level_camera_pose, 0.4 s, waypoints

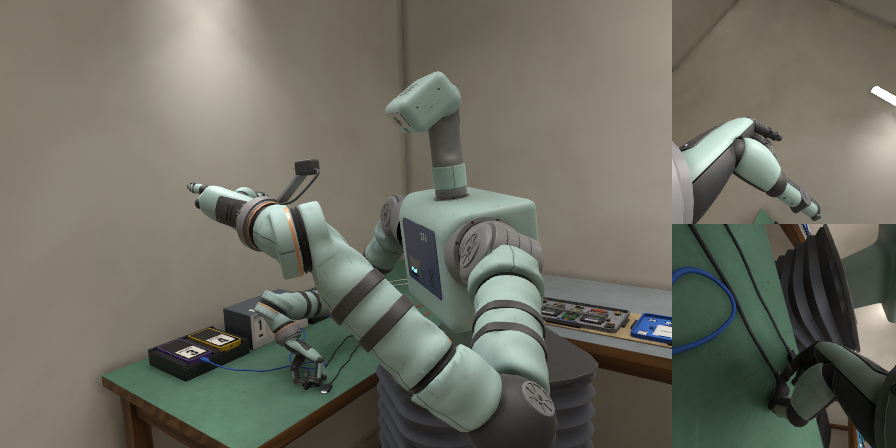R -94 567 1100, -11 94 -32, 95 0 -33, 0, tips 15 29 90, 16 47 90, 6 37 61. L -156 70 719, -11 -5 99, 97 21 12, 61, tips 13 11 103, 13 -89 104, 5 -37 63. Base. Camera 566, -1 17 99, 100 5 0
R477642525489594468595500467000t500500500i500500500m500500500 L461518430489495599597521512061t500500500i500500500m500500500 B500500500

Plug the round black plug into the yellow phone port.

R476639525488594468593500464000t501505498i501495498m500500496 L461517430489495599597521512061i501500500m500501501
